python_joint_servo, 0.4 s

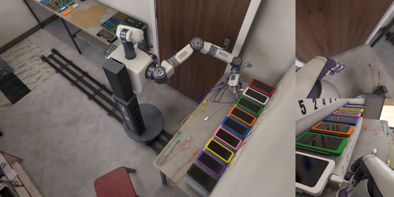R joints 100 12 117 67 14 64 -32, 389 -711 897, -4 -58 -81, -100 8 -1, 9, tips 17 30 106, 17 65 108, 6 43 74, -10 40 65, -22 39 59. L joints 14 27 -26 126 51 -96 53, 364 64 785, -50 -44 -74, -86 21 46, 96, tips 15 12 123, 21 -106 124, 4 -106 125, -13 -107 122, -28 -104 102. Torso joints 609. Base. Camera -589 -728 2104, 39 39 -84, 59 -80 -10
right.servo_j([1.748, 0.209, 2.039, 1.173, 0.245, 1.118, -0.560])
right.gripper.move(0.009)
right.move_thumb(0.017, 0.030, 0.106)
right.move_index(0.017, 0.065, 0.108)
right.move_middle(0.006, 0.043, 0.074)
right.move_ring(-0.010, 0.040, 0.065)
right.move_little(-0.022, 0.039, 0.059)
left.servo_j([0.241, 0.464, -0.461, 2.202, 0.894, -1.682, 0.929])
left.gripper.move(0.096)
left.move_thumb(0.015, 0.012, 0.123)
left.move_index(0.021, -0.106, 0.124)
left.move_middle(0.004, -0.106, 0.125)
left.move_ring(-0.013, -0.107, 0.122)
left.move_little(-0.028, -0.104, 0.102)
torso.move(0.609)
base.move(0.000, 0.000, 0.000)

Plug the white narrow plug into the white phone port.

right.servo_j([1.748, 0.144, 2.026, 1.261, 0.202, 1.031, -0.508])
right.move_thumb(0.017, 0.029, 0.106)
right.move_ring(-0.010, 0.040, 0.066)
right.move_little(-0.021, 0.040, 0.059)
left.servo_j([0.243, 0.463, -0.461, 2.202, 0.894, -1.683, 0.931])
